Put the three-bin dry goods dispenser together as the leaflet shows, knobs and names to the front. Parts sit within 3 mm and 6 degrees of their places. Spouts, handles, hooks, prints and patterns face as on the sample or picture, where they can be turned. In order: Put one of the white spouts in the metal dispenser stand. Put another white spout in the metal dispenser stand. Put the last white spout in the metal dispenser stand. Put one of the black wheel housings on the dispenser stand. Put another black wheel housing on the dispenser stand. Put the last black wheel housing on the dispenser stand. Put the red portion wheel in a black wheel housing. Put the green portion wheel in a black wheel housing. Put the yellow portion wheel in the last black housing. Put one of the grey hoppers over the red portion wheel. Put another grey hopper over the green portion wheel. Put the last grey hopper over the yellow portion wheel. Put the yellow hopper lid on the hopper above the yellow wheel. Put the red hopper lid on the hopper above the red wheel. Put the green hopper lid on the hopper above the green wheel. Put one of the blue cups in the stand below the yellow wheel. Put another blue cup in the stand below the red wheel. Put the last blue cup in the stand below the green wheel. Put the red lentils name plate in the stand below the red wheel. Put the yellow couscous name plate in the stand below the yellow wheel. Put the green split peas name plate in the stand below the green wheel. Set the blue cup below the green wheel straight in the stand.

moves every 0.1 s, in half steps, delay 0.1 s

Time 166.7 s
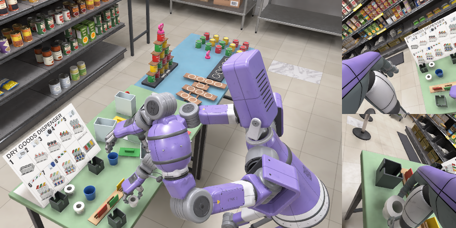C538 R468790468501600501410501457024t515519624i515572625m506544567r490541559e530728541 L473676432500600500598500481096t515512623i521394624m504394625r487393622e520685386

R536430555501492494500e518452567
R545416569503490493500m500500497r500501498e524438577
R548410574505490492500
R548414578505490492500
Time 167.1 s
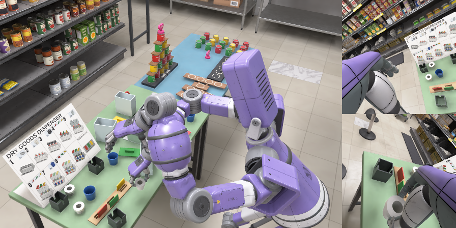C538 R478770484505600504414506450024t515519624i515572625m506544563r490542556e535717557 L473676432500600500598500481096t515512623i521394624m504394625r487393622e520686386

R547416586505490492500t500514498m500501499r500501500
R545428595504490491500
R539444605504490491500e565470570
R533462614504490491500e568476564
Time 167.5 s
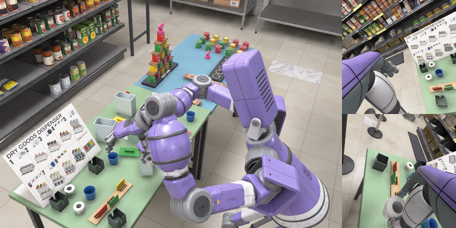C538 R486757503509599507417511445025t515519624i515572625m506545563r490543556e548709573 L473676432500600500598500481096t515512623i521394624m504394625r487393622e520685386

R523484620505490492500
R516502622505490492500
R511510606505490492500
R506510586504492495500
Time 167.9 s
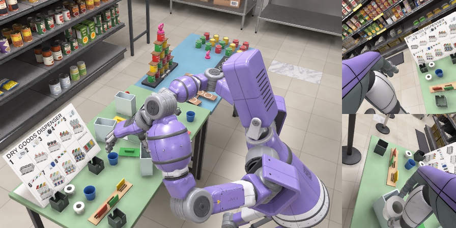C538 R490756531514598511423517439025t515519624i515572625m506545563r490543556e561709583 L473676432500600500598500481096t515512623i521394624m504394625r487393622e520685386

R503508562
R503506536503498498500
R501504516
hold
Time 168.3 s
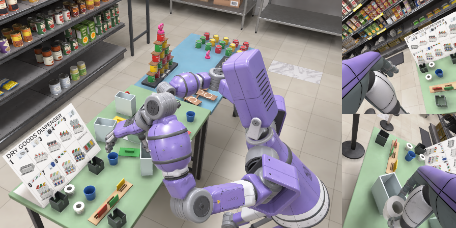C538 R491757538514598513424519438025t515519624i515572625m506545563r490543556e564710586 L473676432500600500598500481096t515512623i521394624m504394625r487393622e520685386

R500500500
hold
hold
B503497497
B509492493
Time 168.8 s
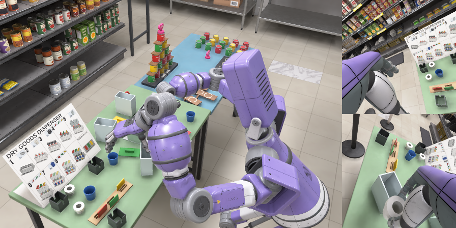C538 R491757539514598513424519438025t515519624i515572625m506545563r490543556e564710586 L472676433500600500598500480096t515512623i521394624m504394625r487393622e519685387

B515486488
B521480484
B526476479
B530472475
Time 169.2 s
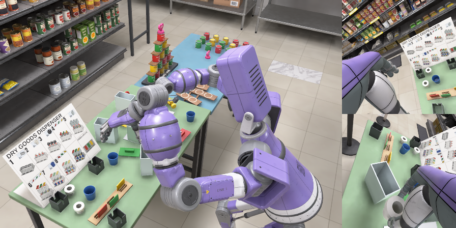C538 R488757554515598512421519442025t515519624i515572625m506545563r490543556e563710598 L464676449500600500597500476096t515512623i521394624m504394625r487393622e509685401

B533468473
B536465471
B537464470
B537464469
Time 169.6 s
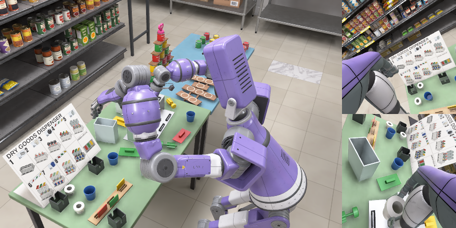C538 R483757582516598511416519449025t515519624i515572625m506545563r490543556e563710619 L451676480500600500594500467096t515512623i521394624m504394625r487393622e492685428

B537464469
B536465470
B534467472
B531470474
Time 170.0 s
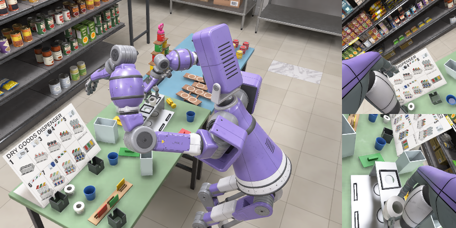C538 R482757616517598509412519458025t515519624i515572625m506545563r490543556e565710642 L439676517500600499591500458096t515512623i521394624m504394625r487393622e476685458

B526475478
B521480483
R502498496500500500500 B516485487
R501498497 B511490491
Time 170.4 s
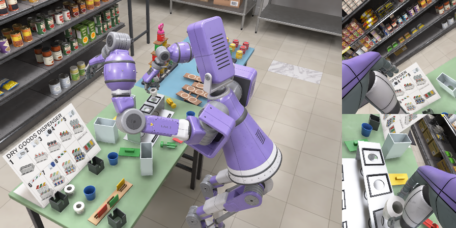C538 R483757631517598508410519462025t515519624i515572625m506545563r490543556e567710655 L436676534500600499589500454096t515512623i521394624m504394625r487393622e468685477

B505495496
hold
hold
hold
